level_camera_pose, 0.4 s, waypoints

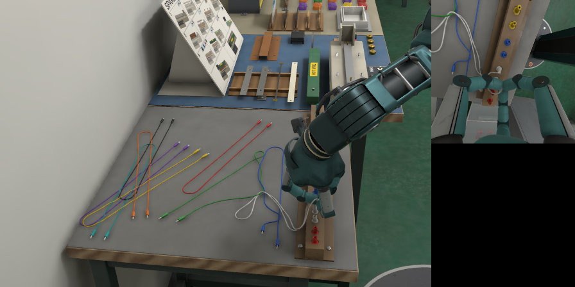R 154 616 740, 17 96 20, 92 -9 -37, 0, tips 0 -9 135, 6 3 135, -8 5 135. Base. Camera 677, -3 54 84, 100 6 0
R539654435517596520592491463000t500500500i500500500m500500500 B500500500

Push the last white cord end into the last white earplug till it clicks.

R537654433483598496575511435003t500514489i483491483m519489482
